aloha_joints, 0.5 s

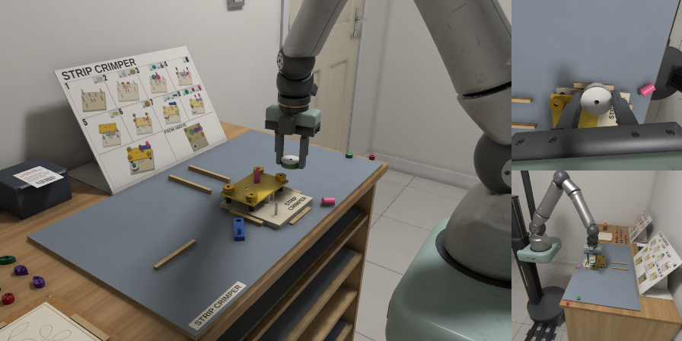R joints -10 28 -30 117 21 39 47, 471 -117 87, 0 -1 -100, -99 -17 0, 43. Torso joints 496. Base. Camera 23 670 486, 51 -74 -43, -82 -57 1
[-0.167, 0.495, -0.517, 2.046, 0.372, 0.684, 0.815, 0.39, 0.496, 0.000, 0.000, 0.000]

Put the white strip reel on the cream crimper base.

[-0.270, 0.389, -0.345, 2.213, 0.243, 0.569, 0.507, 0.30, 0.496, 0.000, 0.000, 0.000]
